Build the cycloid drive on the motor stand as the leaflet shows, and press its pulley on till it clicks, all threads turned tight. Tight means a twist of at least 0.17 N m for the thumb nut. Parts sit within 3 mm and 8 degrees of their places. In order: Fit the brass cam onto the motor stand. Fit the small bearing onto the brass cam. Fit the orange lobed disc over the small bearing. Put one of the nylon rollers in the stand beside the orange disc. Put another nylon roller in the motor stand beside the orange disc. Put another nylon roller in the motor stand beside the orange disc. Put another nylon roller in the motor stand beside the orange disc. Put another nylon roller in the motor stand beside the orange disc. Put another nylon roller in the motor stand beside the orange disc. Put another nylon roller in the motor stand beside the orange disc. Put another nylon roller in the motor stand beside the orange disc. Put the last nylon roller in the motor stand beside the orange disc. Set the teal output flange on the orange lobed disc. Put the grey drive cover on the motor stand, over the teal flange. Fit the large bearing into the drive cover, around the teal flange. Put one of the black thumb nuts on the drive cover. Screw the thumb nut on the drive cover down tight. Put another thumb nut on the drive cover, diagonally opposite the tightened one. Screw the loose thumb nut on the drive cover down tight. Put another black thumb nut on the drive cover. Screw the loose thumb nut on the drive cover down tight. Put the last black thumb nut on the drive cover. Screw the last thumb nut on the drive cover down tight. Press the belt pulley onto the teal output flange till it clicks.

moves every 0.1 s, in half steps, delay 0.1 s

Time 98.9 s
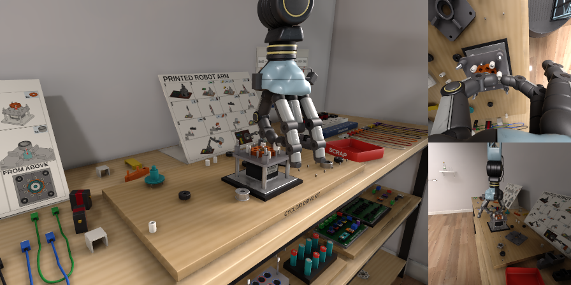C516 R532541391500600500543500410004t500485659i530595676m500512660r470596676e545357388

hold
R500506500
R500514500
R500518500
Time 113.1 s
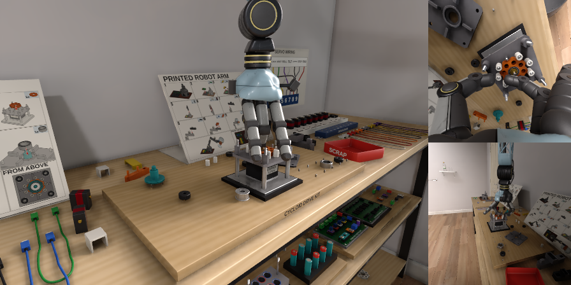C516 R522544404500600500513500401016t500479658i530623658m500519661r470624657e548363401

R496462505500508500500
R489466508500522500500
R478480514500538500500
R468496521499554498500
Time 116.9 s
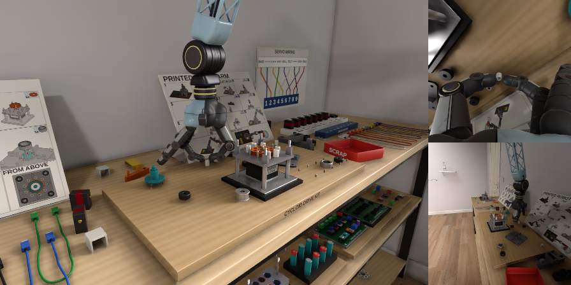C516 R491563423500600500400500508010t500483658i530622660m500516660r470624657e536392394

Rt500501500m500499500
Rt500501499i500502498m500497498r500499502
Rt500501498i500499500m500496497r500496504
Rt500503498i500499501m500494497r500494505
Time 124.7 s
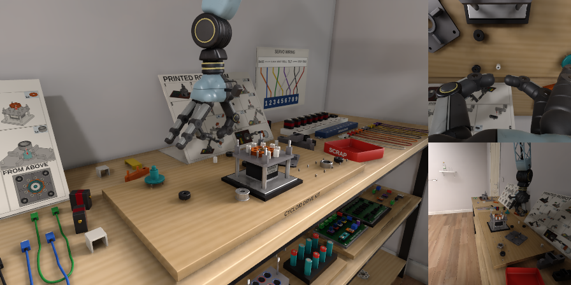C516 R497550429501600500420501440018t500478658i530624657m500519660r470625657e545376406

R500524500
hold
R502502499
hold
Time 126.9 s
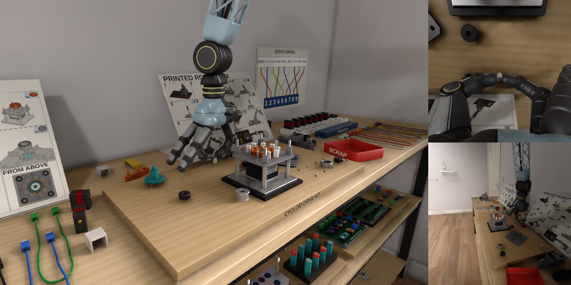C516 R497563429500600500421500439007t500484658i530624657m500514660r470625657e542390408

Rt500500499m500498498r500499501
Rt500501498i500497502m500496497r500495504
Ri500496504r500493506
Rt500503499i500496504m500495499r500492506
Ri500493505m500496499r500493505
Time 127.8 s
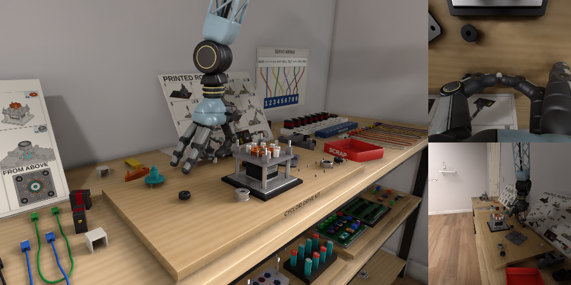C516 R497563429500600500421500439005t500484658i530612667m500512660r470613666e542390408

R502482499t500506497i500502498m500492496r500494504
R505464493i500502498m500491496r500494504
R511452483t500507496i500503498m500490495r500494504
R523444461i500503498m500489494r500495503
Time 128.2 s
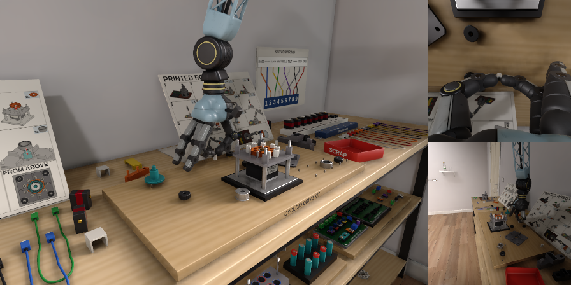C516 R497560429500600500421500439004t500484658i530608670m500512660r470606671e543386407

R535442441t500508496i500502498r500496502
R544438425
R549434420i500501500m500488494r500497501
R551434417r500496502
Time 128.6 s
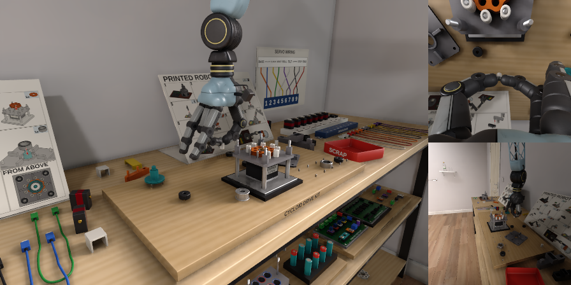C516 R503548418499600501421500439004t500485658i530606672m500512660r470601674e544372401

R552440414
R553458411i500499500r500496502
R550478415i500496502
R543496430i500495503
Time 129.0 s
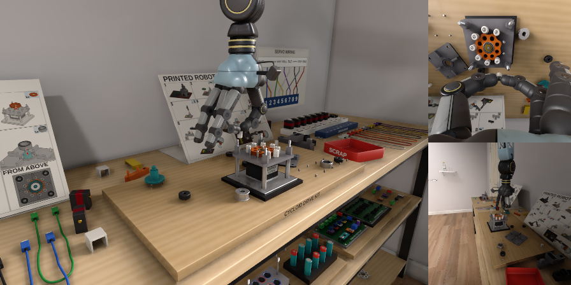C516 R514536401499600501421500439004t500485658i530608670m500512661r470597676e546356390

R531504448i500494503
R520514469
R510518486
Ri500496502
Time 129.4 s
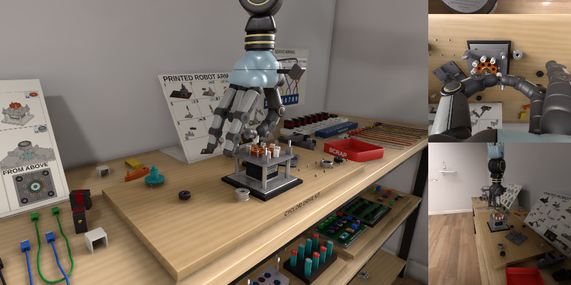C516 R521536389500600501421500439004t500485658i530600674m500512661r470595676e544354382

R500504500
R500500500498500501500
hold
hold
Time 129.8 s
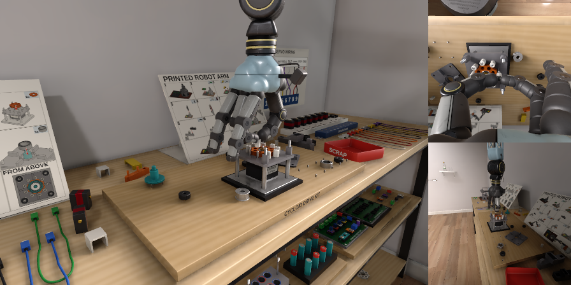C516 R521538389500600500421500439004t500485658i530597676m500512661r470595676e544356383

hold
hold
R500500500
R500504500
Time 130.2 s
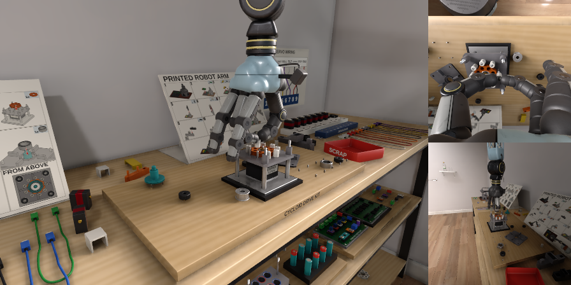C516 R521538389500600500421500439004t500485658i530597676m500512661r470595676e544356383

R502508499
R502510499
R500512500
R500512500
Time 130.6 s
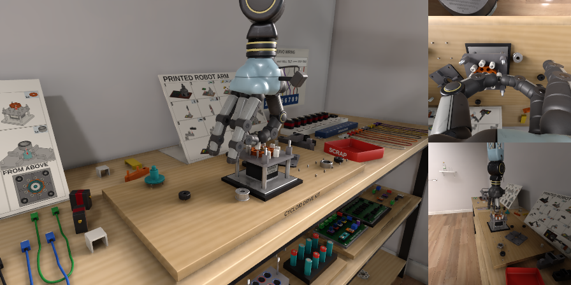C516 R521540388500600500421500439004t500485658i530597676m500512661r470595676e543357383

hold
R502504499
hold
R500500500
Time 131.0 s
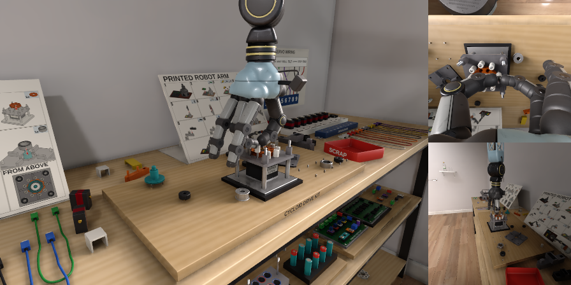C516 R521541388500600500421500439004t500485658i530597676m500512661r470595676e543359384

hold
hold
hold
R500506500
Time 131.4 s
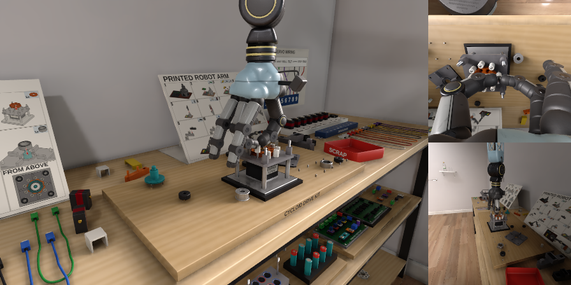C516 R521541388500600500421500439004t500485658i530597676m500512661r470595676e543359384

R500512500
R500516500
R500516500
hold
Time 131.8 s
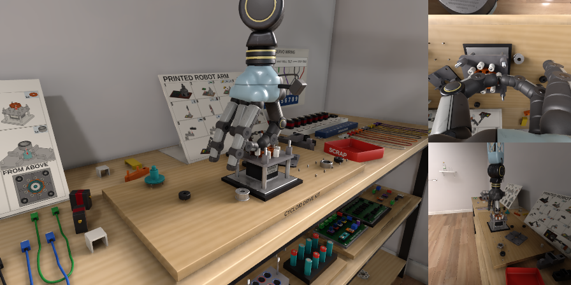C516 R521543389500600500421500439004t500485658i530597676m500512661r470595676e542361384

hold
hold
Rt500506497i500499500m500491495
Rt500502499m500497499
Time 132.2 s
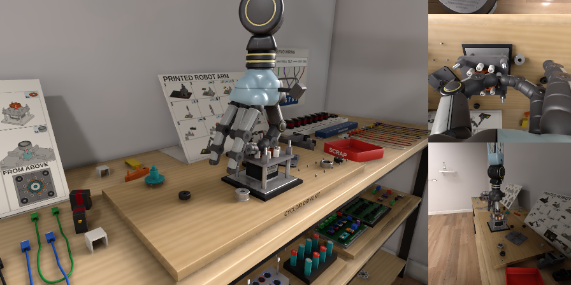C516 R521545389500600500421500439004t500484658i530597676m500511661r470595676e541362384

Rt500499500i500501500m500501500
Ri500501500
Rt500499500m500502500
Rt500498500m500502500
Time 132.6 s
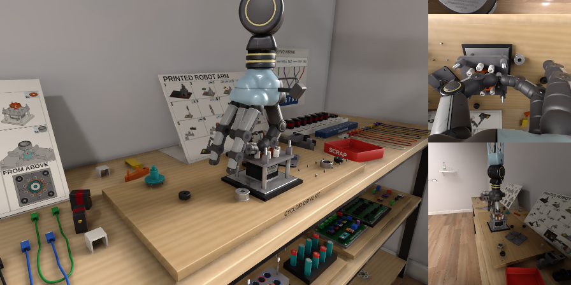C516 R521545388500600500421500439005t500484659i530597676m500512661r470595676e541362384

Rt500496500m500504500
Rt500495500i500510494m500506500r500511494
Rt500497499i500516491r500517491
Ri500520487r500523486
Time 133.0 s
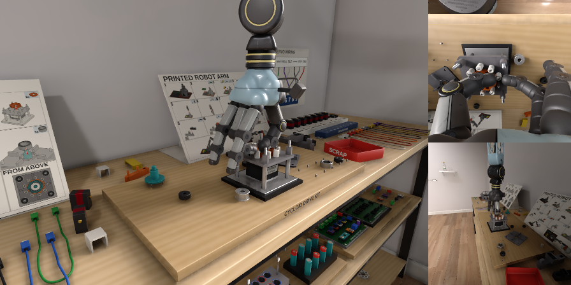C516 R521545388500600500421500439012t500481659i530599675m500516661r470597675e541362384

Ri500514490m500501499
Ri500506495r500509493
Ri500505496r500505495
Ri500506495r500505496
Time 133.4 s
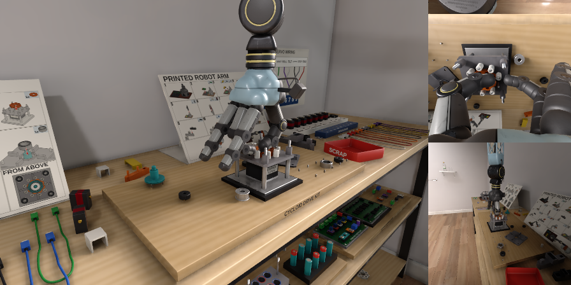C516 R521545388500600500421500439016t500479657i530615665m500518660r470619662e541362384

Rr500505496
Ri500505496
Ri500505496r500504496
Ri500505496r500502498
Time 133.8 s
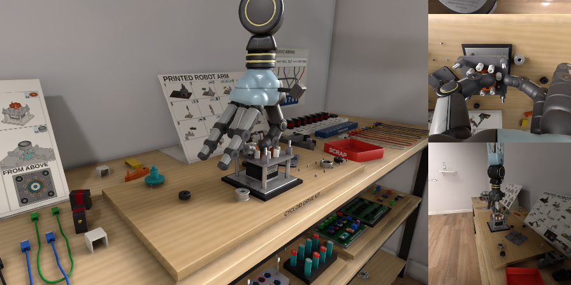C516 R521545388500600500421500439016t500479658i530618663m500518660r470623659e541362384

R500494500t500499500i500504496m500501500
R500484500i500503497
R502466504500498500500i500503497
R506450511500494500500i500505496
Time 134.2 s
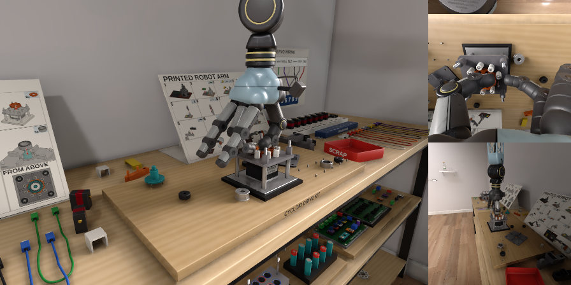C516 R521543389500600500421500439017t500479658i530621660m500519660r470625657e542361384

R510448528500484500500
R520462551500472500500i500503497
R528482576500460500500
R535498597500448500500
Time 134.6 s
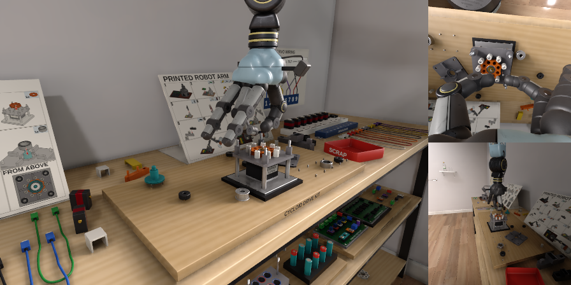C516 R523534394500600500428500431018t500479657i530625657m500519660r470625657e547352388

R540506610500438500500e543508599
R543512617500434500500e549514607
R544516619500434500500e556518611
R544520619500434500500e561524613
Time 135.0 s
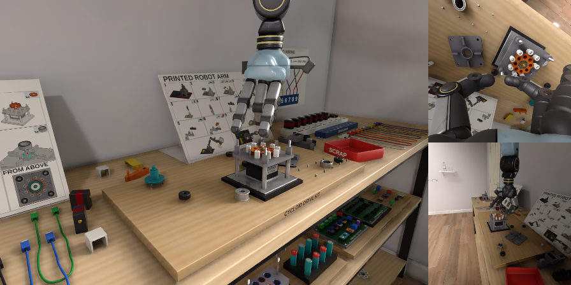C516 R531535415500600500462500408018t500479657i530625656m500519660r470625657e556353407

R543524617500434500500e567530612
R543528617501434502500e574536611
R542530616499436503500e581540607
R541530614501438502500e584544600
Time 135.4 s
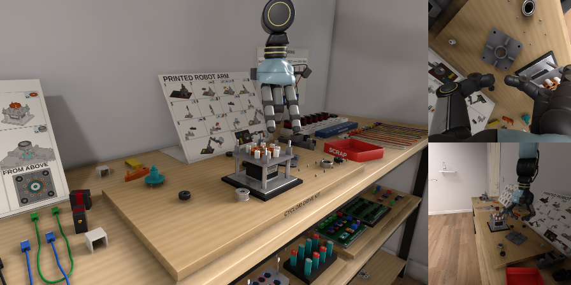C516 R540539439500600500509500400018t500479657i530625656m500519660r470625657e570359430

R539530608501440502500e590546595
R537526600501444502500e586546583
R533530584501454502500e577548570
R522536563501466502500e553546549
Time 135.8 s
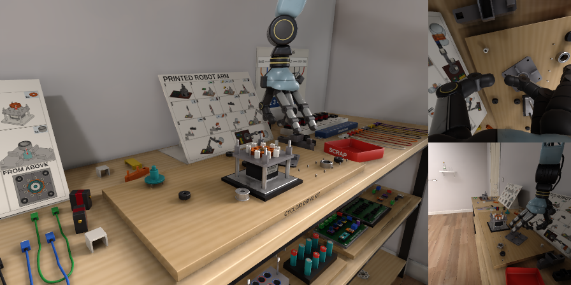C516 R548546461500600500550500413018t500479657i530625656m500519660r470625657e588369450

R513540538501478502500
R505536518500488500500
R501524506
hold
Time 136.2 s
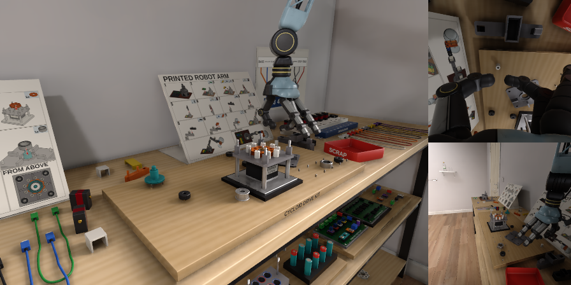C516 R552553471500600499565499424018t500479657i530625656m500519660r470625657e596378458

R500502500
hold
hold
hold
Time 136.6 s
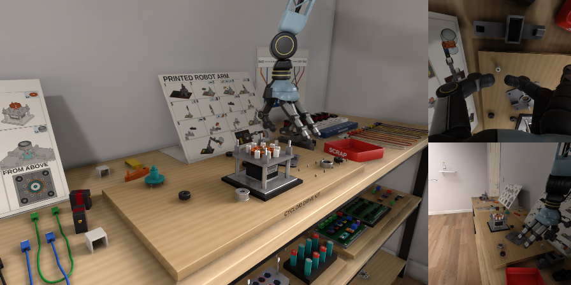C516 R552554471500600499565500424018t500479657i530625656m500519660r470625657e596379458

R501508502
R501518502
R499532503
R499538503
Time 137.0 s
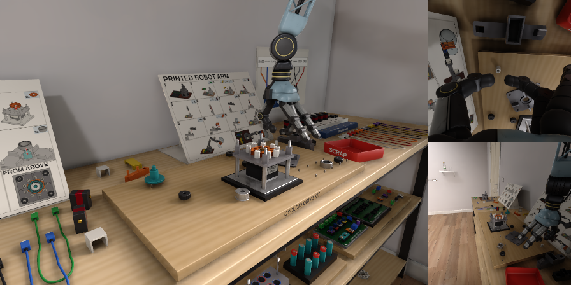C516 R552556471500600499565500424018t500479657i530625656m500519660r470625657e595381458

R501534502
R500524500503500501500
R500512500
hold
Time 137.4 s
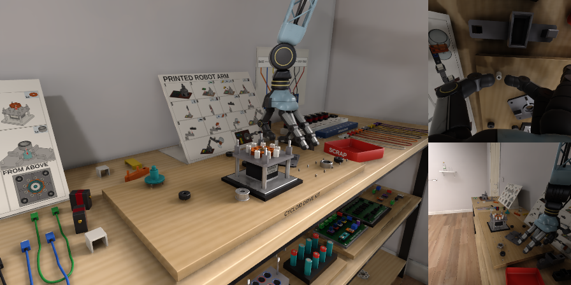C516 R552563472500600500565500424018t500479657i530625656m500519660r470625657e593386459

hold
hold
hold
Rt500503500m500497500
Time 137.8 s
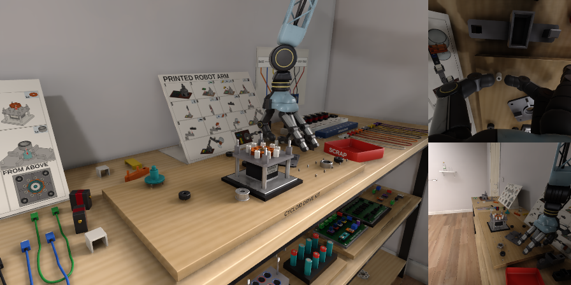C516 R552563472500600500565500424018t500479657i530625656m500519660r470625657e592387458

R500498500t500505500m500495500
hold
Rt500504500m500495500
Rt500503500m500495500
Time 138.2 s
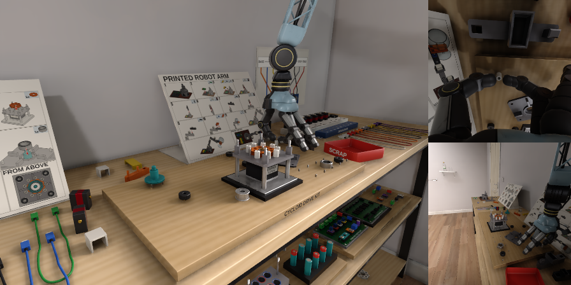C516 R552563472500600501565501424010t500482657i530625656m500515660r470625657e592386458

Rt500503500m500495500
Rt500499500m500499500
Rt500501498i500497502m500496497r500498502
Ri500493506r500494505
Rt500503499i500493506m500495498r500493506
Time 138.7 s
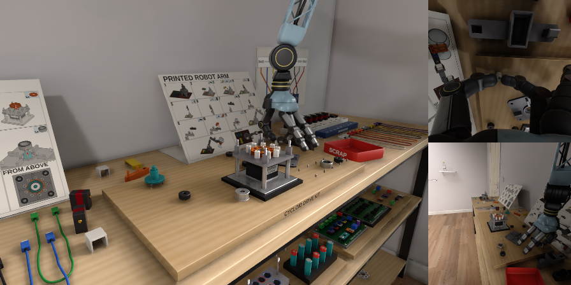C516 R552563472500600501565501424005t500483658i530624657m500512660r470625657e592386458

Ri500494505r500494505
Rt500504499i500492506m500494498r500493505
Rt500505498i500492506m500494497r500494505
R502500499i500492505m500493496r500493505
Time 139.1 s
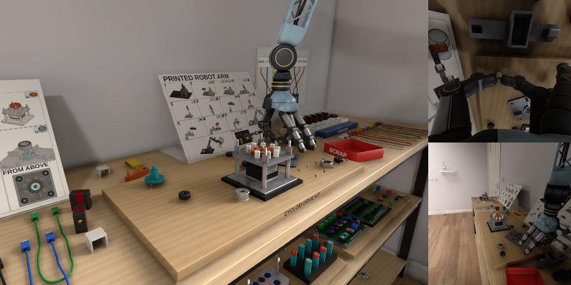C516 R552563472500600501565501424005t500484658i530616664m500511660r470617664e592386458

R502490499t500506497i500493505m500492496r500494504
R499478498500502500500i500493504m500491496r500497502
R494460489500506500500t500507496i500493504m500490495r500496502
R490448476500512500500t500508496m500489494r500495503
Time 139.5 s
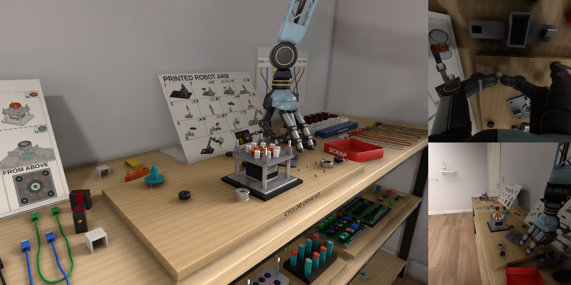C516 R552561471500600501564501424005t500484658i530607670m500512660r470609669e593384458

R481438456500522500500i500494503m500488494r500494504
R472434438499532498500i500494503r500493504
R466430421497542499500
R462428409497548499500t500508495i500496502r500497501
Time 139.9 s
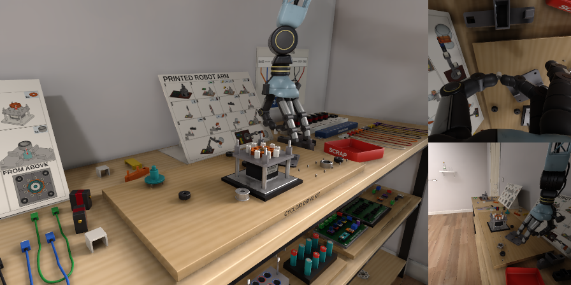C516 R548549463499600501553501415004t500484658i530599674m500511660r470603673e587372451

R457432401499554498500r500497501
R454442395499556498500
R452456390499558498500i500498501r500496502
R453468389499560498500
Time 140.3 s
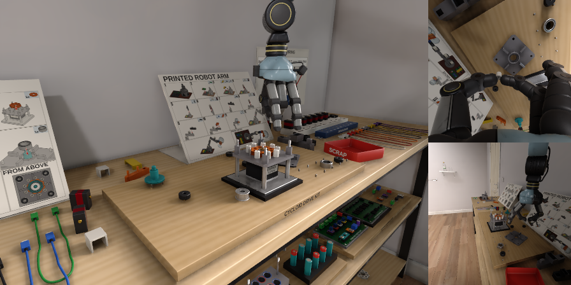C516 R539536444499600500518501402004t500484658i530596676m500511661r470598675e575357434

R451480385499560498500
R448490383499560498500
R449496385499560498500
R451498385499560498500
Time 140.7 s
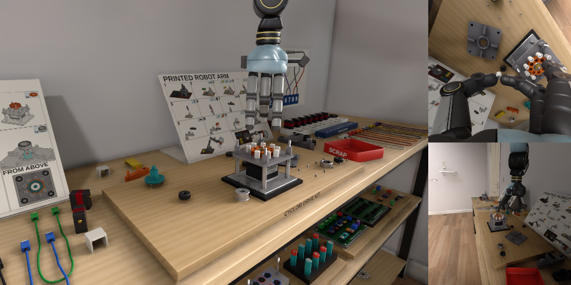C516 R529531421499600500475500403004t500484658i530595676m500511661r470596676e561351412

R458500398499554498500
R463504411500546500500
R471520436500536500500
R480534454500524500500
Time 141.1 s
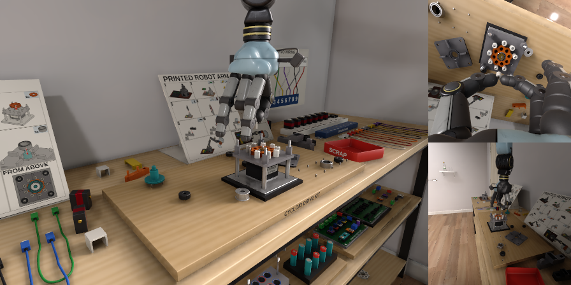C516 R520531399500600500440500420004t500484658i530595676m500511661r470596676e550351393

R490536476500512500500
R495528491
R500516500
hold
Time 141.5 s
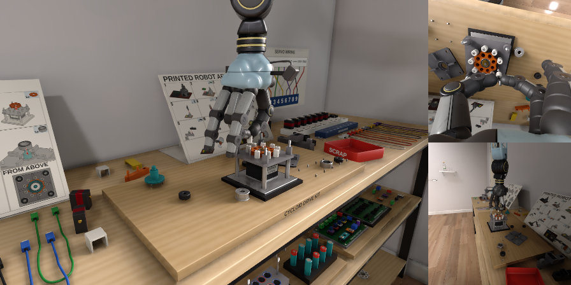C516 R517538393500600500431500427004t500484658i530595676m500511661r470596676e545356386

hold
hold
R503500501500502500500
hold
hold
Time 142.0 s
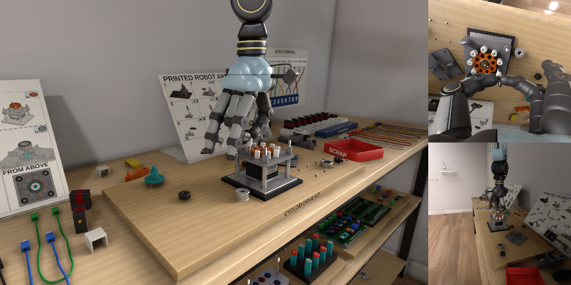C516 R517538393500600500431500428004t500484658i530595676m500511661r470596676e544357387

R500498500
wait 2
R500502500
R499504503
R499508503
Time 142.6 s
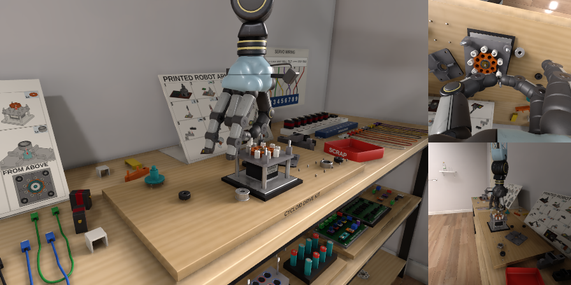C516 R517538393500600500431500428004t500484658i530595676m500511661r470596676e544357387

R501510502
R502512499
R500512500
hold
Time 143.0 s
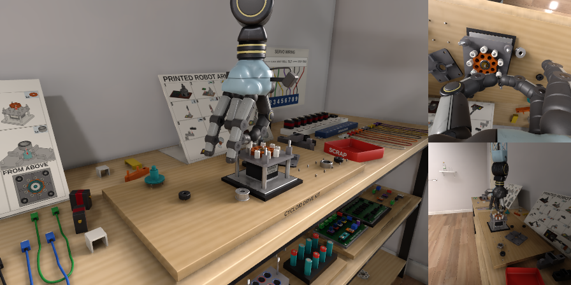C516 R517540393500600500431500428004t500484658i530595676m500511661r470596676e544359387

hold
hold
R500500500
hold
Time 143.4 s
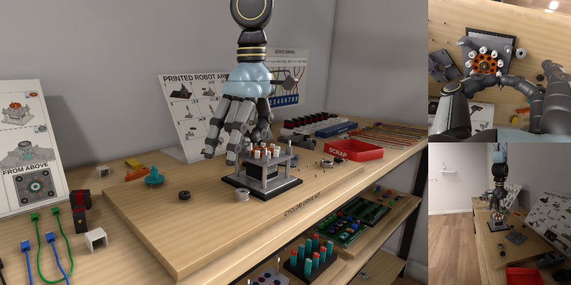C516 R517541393500600500431500428004t500484658i530595676m500511661r470596676e543360387

hold
hold
R500506500
R500512500
